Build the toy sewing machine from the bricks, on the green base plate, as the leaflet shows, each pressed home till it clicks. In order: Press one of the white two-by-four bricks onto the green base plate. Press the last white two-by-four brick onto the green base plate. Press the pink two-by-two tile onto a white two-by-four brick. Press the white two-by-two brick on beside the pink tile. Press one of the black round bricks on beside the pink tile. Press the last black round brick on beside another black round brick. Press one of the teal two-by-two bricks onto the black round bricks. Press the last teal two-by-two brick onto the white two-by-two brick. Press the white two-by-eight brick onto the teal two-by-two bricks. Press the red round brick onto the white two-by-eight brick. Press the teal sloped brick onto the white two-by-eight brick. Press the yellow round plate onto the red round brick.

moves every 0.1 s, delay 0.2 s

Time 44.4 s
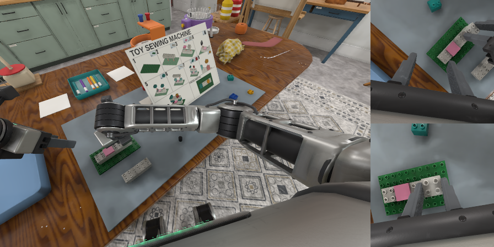C552 R443608315469589534574500567031e531570304 L413587299512591541596500472054e372539213 E486552

R500504500
R500506500
R500507500
R501510499
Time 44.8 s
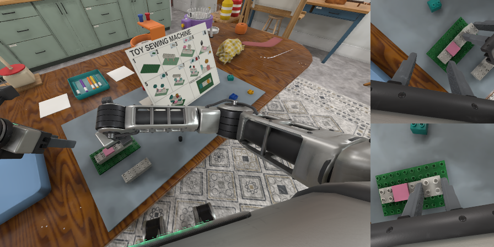C552 R443610316470589533574500568031e531570304 L413587299512591541596500472054e372539213 E486552

R501512499
hold
hold
R501505499
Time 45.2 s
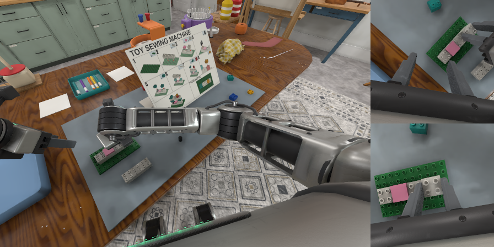C552 R443611316469589534574500568031e531571304 L413587299512591541596500472054e372539213 E486552

R501502499
R501501499
hold
hold
R500501500
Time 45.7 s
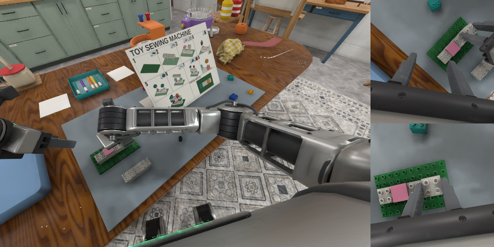C552 R443611316469589534574500568031e532570304 L414587299512591541596500472054e372539213 E486552

R500501500500500500514
hold
hold
hold
R500497500
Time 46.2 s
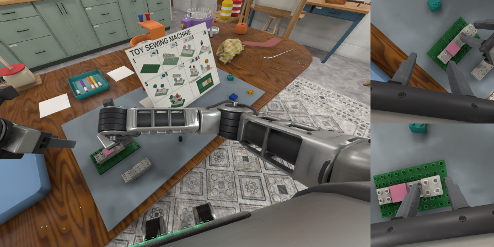C552 R443611316469589534574500568045e532571303 L413587299512591541596500472054e372539213 E486552

R501487500
R504475500 L501500502500500500484
R513468502 L505502513500502500500
R524468503499499500493 L510505525500503500500
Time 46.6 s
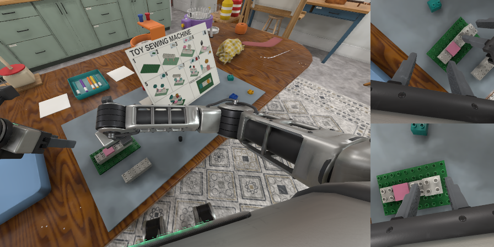C552 R444607316469589534574500568045e532570304 L414587299512591541596500472054e372539213 E486552

R537481504499498500500 L515508536500505500500
R546495505500497500500 L518508544501506500500
R549502505500497499500 L519508547501506500500
R549503505500497499500 L518508547501506500500
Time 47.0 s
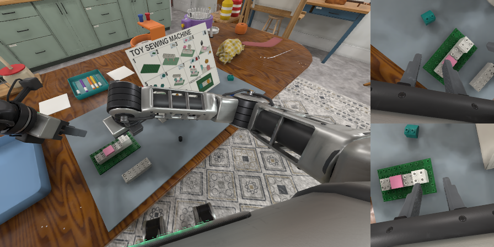C552 R456596317468589533572500569038e540566309 L419590311514590540594500466038e374549225 E486552

R549503505500497500500 L518508547501505500500
R549504505499497500500 L519508547502505500500
R547506505500497499500 L519509547502506500500
R543509504500498499500 L518509546501506499500
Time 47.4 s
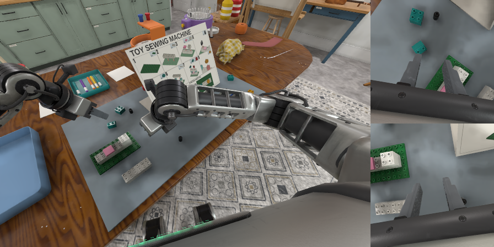C552 R478597319466589532569500573038e563567309 L427593332518590539591500458038e383559246 E486552

R531515503500498500500 L518511545501505499500
R517518501 L518514542502505500500
R506513500 L512518530502504500500
L506519516501502500500
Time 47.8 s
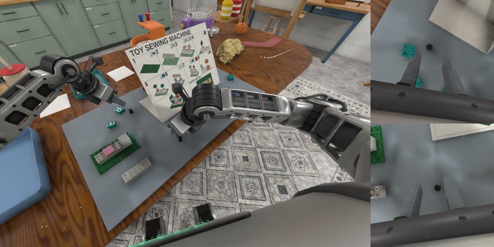C552 R494602321466589531566500575038e583566304 L435598352523590538587499450038e395562263 E486552

L501512507
L500505502
hold
hold
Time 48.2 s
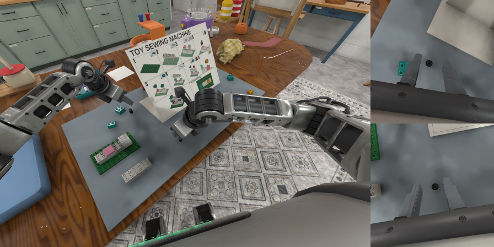C552 R495605320466589530566500575038e585567302 L438604359524589539585500447038e403563270 E486552

L499500500
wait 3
L499512500
L499524500
L500526500
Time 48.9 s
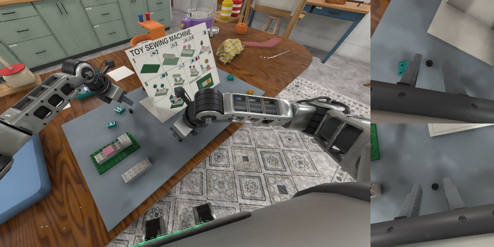C552 R495605320466589530566500575038e585567302 L438604359524589539585500448038e403563269 E486552

L500520500
L500514500
L500509500
L500504500
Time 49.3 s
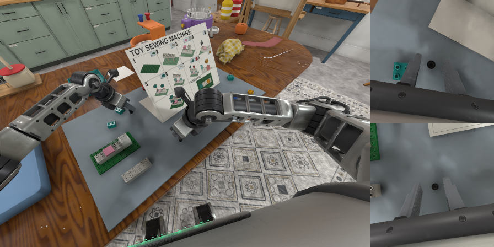C552 R495605320466589530566500575038e585567302 L438614359524589539585500447038e404566269 E486552

hold
L500500500
L500500500500500500462
hold
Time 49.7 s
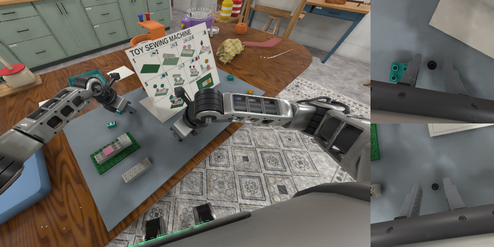C552 R495605320466589530566500575038e585567302 L438617359524589539585500448038e405567268 E486552

hold
hold
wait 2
L500486499
L499472496
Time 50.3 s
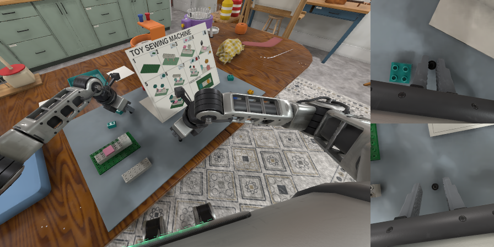C552 R495605320466589530566500575038e585567302 L438617359524589539585500448015e405567268 E486552

L497463487500502500500
L496463477499504500500
L493473464499505500500
L491486454500507500500
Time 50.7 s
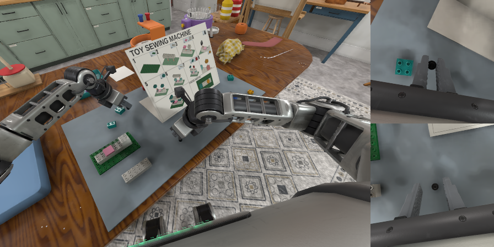C552 R495605320466589530566500575038e585567302 L437606356524589539585500447015e401564267 E486552

R500500500 L490494449500508500500
L490495448499508499500
L491495448499508499500
L491496448499507500500
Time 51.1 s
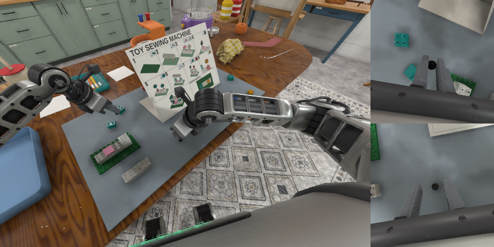C552 R495605321466589530566500575038e585567302 L434598338527589537579501439015e388562253 E486552

L490498449499507500500
L491502451499508500500
L493516462499506499500
L496528475500504499500
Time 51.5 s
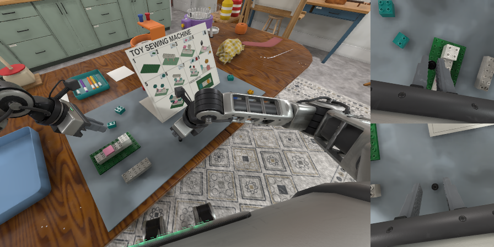C552 R495605321466589530566500575038e585567302 L429596315531589533572501431015e378556234 E486552

L497527488500502500500
L499519496
L500510499
L500504500
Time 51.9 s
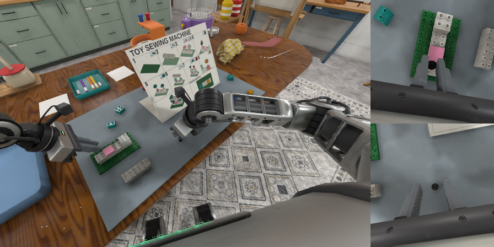C552 R495605321466589530566500575038e585567302 L427605303534589531567500426015e375553222 E486552

hold
hold
L500500500
hold
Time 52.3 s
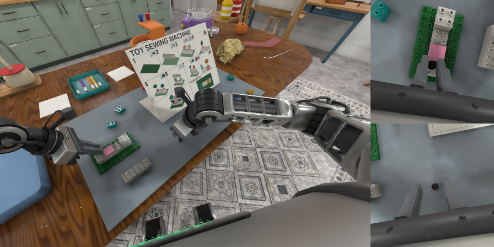C552 R495605321466589530566500575038e585567302 L427608303533589531567500426015e376554222 E486552

hold
L499502500
L499503499
L500503499
L500503500
L500503500
L500503500
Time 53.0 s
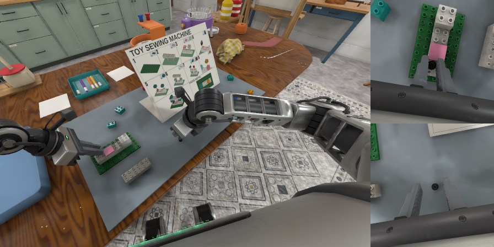C552 R495605321466589530566500575038e585567302 L427609303533589531567500426015e376554222 E486552

L500505500
L500508500
hold
hold
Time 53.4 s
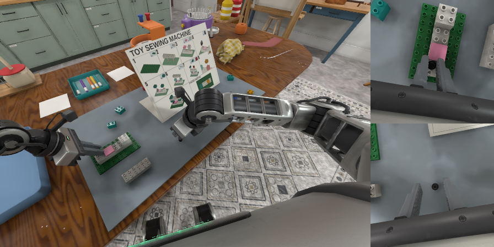C552 R495605321466589531566500575038e585567302 L427610303534589531567500426015e376554222 E486552

L501507500
L501505500
hold
hold
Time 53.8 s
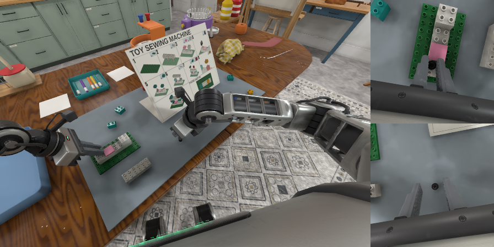C552 R495605321466589531566500575038e585567302 L427610303534589531567501426015e376554222 E486552

L501502500
L501500500
L500497500
L500495500
hold
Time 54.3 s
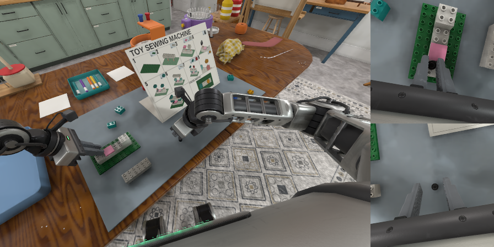C552 R495605321466589530566500575038e585567302 L427609303533589531567500426015e376554222 E486552

L500500500
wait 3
L500502500
L500503500
L501503500
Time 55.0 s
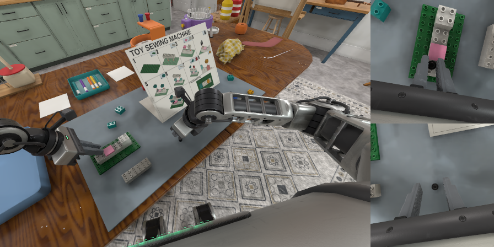C552 R495605321466589530566500575038e585567302 L427608303533589531567500426015e376554222 E486552

L501504500
L500506500
L500507499
hold
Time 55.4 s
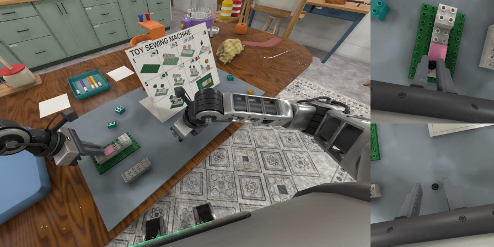C552 R495605321466589530566500575038e585567302 L427610303533589531567500426015e376554222 E486552

hold
L499503499
L500501500
hold
hold
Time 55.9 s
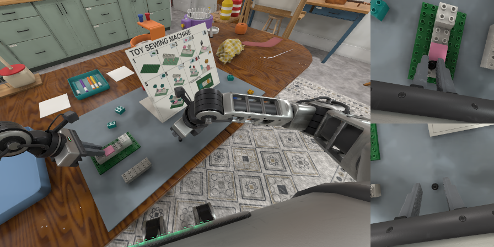C552 R495605321466589530566500575038e585567302 L427611303534589531567501426015e376555222 E486552

R506489502500500500516 L499501500500500500514
R515479504 L500498500
R528478507499500499500 L502486500
R539482510 L506472501499499500500
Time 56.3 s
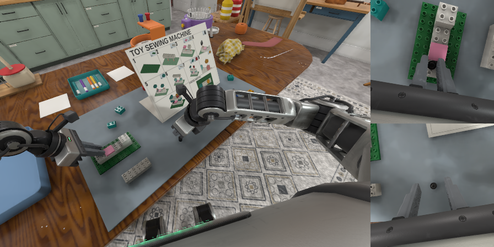C552 R497601321466589530566500575053e586566302 L427611303534589531567500426028e376555222 E486552

R545484511499500499500 L518467505499495501500
R546485511499500499500 L533471509499491501509
R546486511499500499500 L543483511499489501500
R544487510499500499500 L548496512498487501500
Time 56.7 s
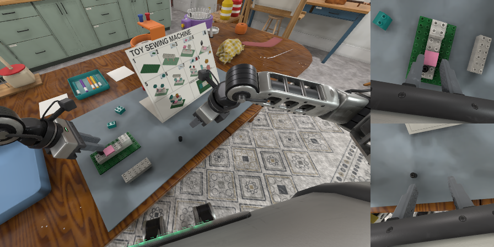C552 R514593325467590529566500575054e600557297 L433599304531589532571500430037e376554225 E486552

R536489509 L551501513498487501500
R526492507 L551502513498487502500
R514496504 L551502513498486502500
L551502512498486501500
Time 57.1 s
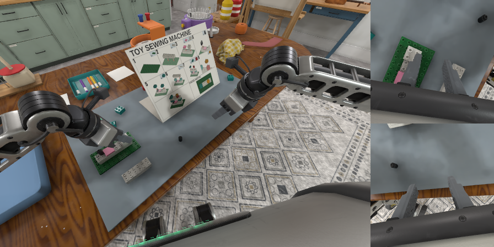C552 R532588329468590529566500575054e614546286 L454597310523591535583500444038e386565244 E486552

L551502512498486500500
L551502512498487500500e549505538
L550505512498487501500e545493537
L547508511499488501500e540485534
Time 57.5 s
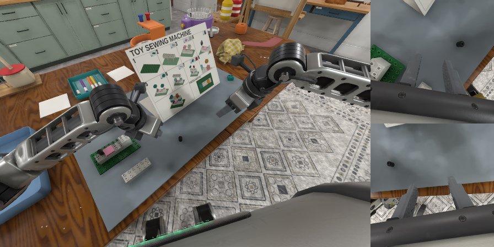C552 R534587330468590528566500575054e617543283 L477598315514592535593500464038e406573265 E486552

L534513508499491500500e529491520
L520517504499495499500
L509513501500498499500
hold
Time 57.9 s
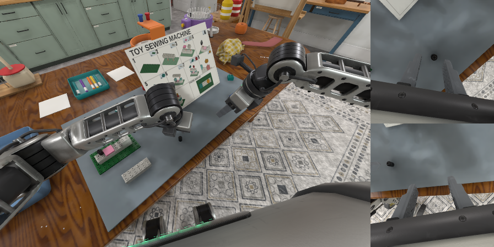C552 R534587330468590528566500575054e616544284 L494602319507593535598500479038e423569278 E486552

L500501500500500500500
hold
hold
L499513501
L499524501
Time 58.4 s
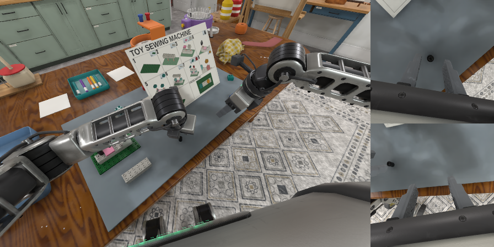C552 R534587330468590528566500575054e617544284 L496605320507593535598500480038e426571278 E486552

L499525500
L500520499
L500514500
L501509500
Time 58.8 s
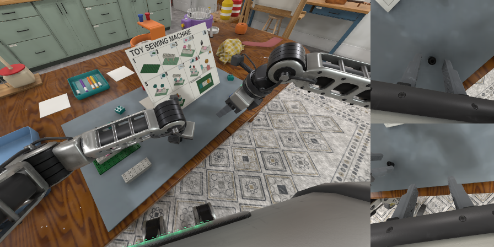C552 R534587330468590528566500575054e617544284 L496614320507593535598500480038e425573276 E486552

L500505500
hold
hold
L500500500500500500462
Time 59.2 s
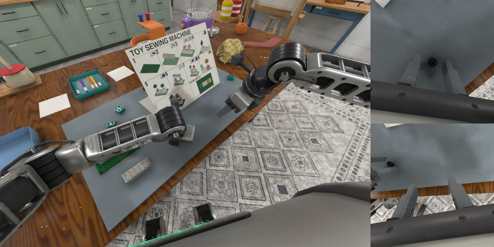C552 R534587330468590528566500575054e617544284 L496617320507593535598500480038e425575274 E486552

hold
hold
hold
hold
hold
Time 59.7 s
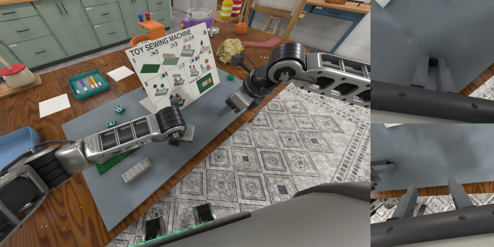C552 R534587330468590528566500575054e617544284 L496617320507593535598500480015e425575274 E486552

L499486500
L495473498500498500500
L483468494500493500500
L472469490500489500500e478483503
L463479486500486500500e468478500
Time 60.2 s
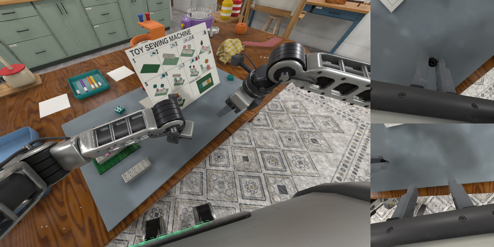C552 R534587330468590528566500575054e616544284 L494610319506593536598500483015e424573276 E486552

L456492484500483501500e465483492
L453500484500482500500e465493482
L451504484499483500500e464492478
L450505486499485500500e462487476
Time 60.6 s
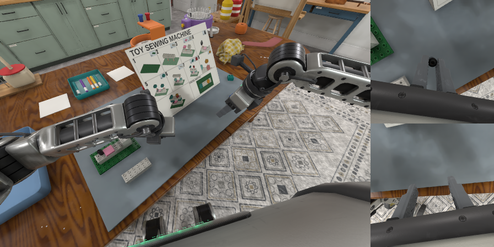C552 R534587330468590528566500575054e617544284 L477602313498593537600500505015e412566274 E486552

L450504488498486500500e464488473
L451502489498486500500e468490471
L452499490498485500500
L459493490499484500500
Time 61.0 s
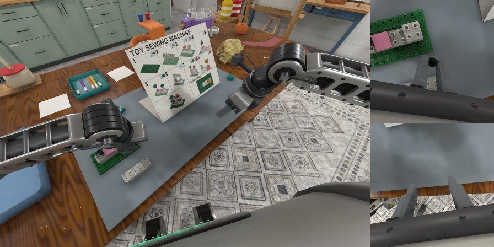C552 R534587330468590528566500575054e617543283 L455604307490594534596500528015e395562263 E486552

L466489489500484500500
L472490489500483501500
L476493489500483501500
L481506490501485501500
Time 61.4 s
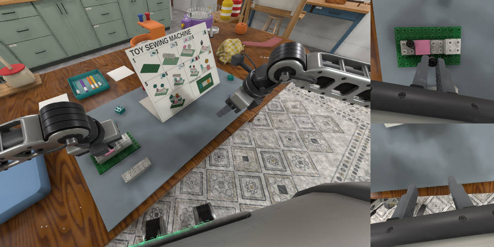C552 R534587330468590528566500575054e617543284 L437600302483594530586499551015e385557252 E486552

L485519493501489501500
L491522496500494501500
L497517498
L500509500500499500500
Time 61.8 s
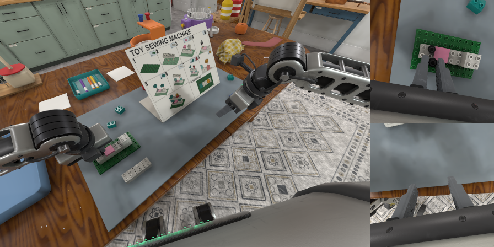C552 R534587330468590528566500575054e617543284 L430604298476593527574500567015e382557246 E486552

L500503500
L500501500
hold
hold
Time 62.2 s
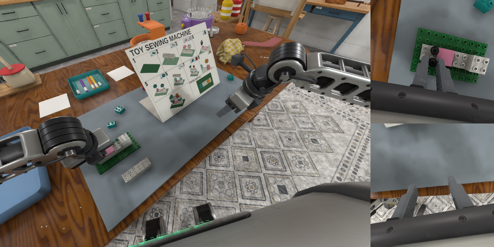C552 R534587330468590528566500575054e617543284 L429608298475593526573500568015e382559244 E486552

L499501501
L498502502
L498502502
L500502501
hold
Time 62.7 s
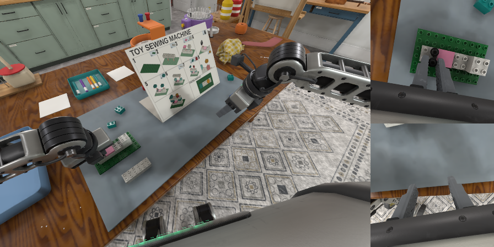C552 R534587330468590528566500575054e617544284 L429609299476593526573500568015e382559244 E486552

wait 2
L499501500
L499503500
L500504500
L500503501
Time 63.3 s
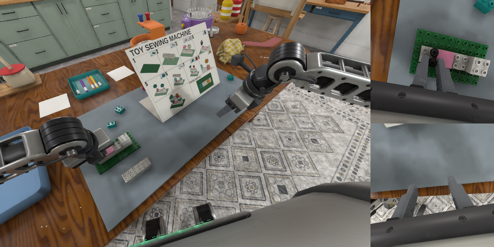C552 R534587330468590528566500575054e616544284 L429609299476593526573500568015e382559244 E486552

L501506501
L501508500
L500509500
hold
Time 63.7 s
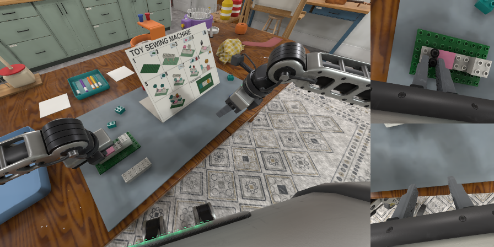C552 R534587330468590529566500575054e616544284 L428610299475593527573500568015e382559244 E486552

L501507500
L501505500
hold
L501504500
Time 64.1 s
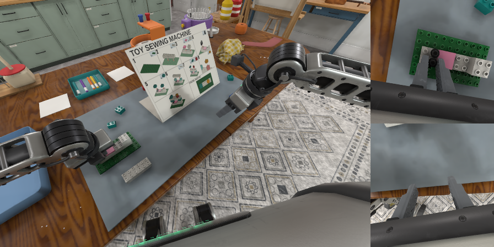C552 R534587330468590529566500575054e616544284 L428610299475593527573500568015e382560244 E486552

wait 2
L501502500
L501500500
L501497499
L500495500
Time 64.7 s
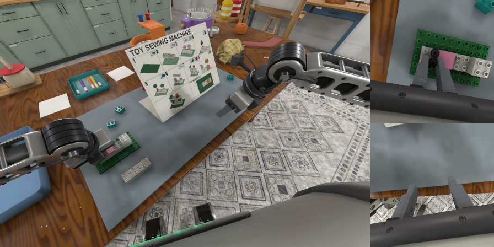C552 R534587330468590528566500575054e617544284 L429610299475593526573500568015e383560244 E486552

hold
L500500500
hold
L500501500
hold
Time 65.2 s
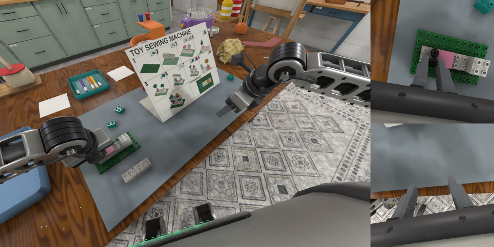C552 R534587330468590528566500575054e617544284 L429609299476593526573500568015e382559244 E486552

hold
L500502500
L500503501
L500503501
L500504500
L500506500
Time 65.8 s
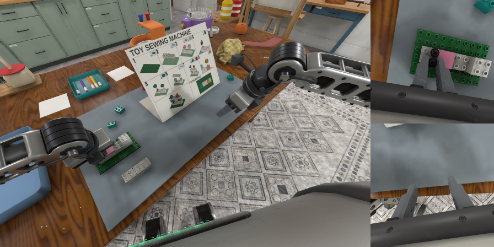C552 R534587330468590528566500575054e617543284 L429610299476593526573500568015e383559244 E486552

L500507500
L500506500
hold
L500503500
